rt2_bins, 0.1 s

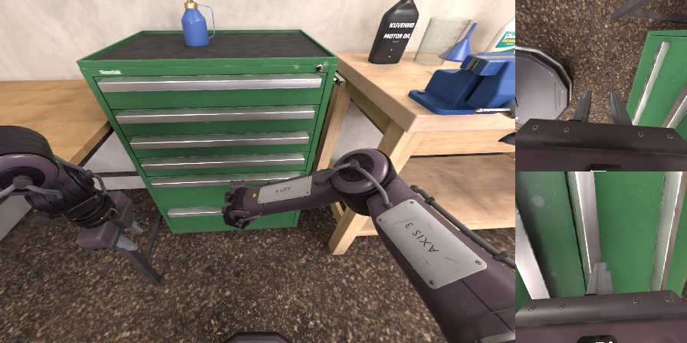R 656 73 542, 91 7 -41, -41 -3 -91, 0. L 378 303 661, 11 -9 -99, 99 8 10, 30. Base. Head 0 43. Camera 137 3 1111, 73 0 -69, 0 -100 0

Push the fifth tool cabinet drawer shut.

0 131 128 128 128 128 128 255 128 128 128 128 128 128 186 128 128 128 128 128
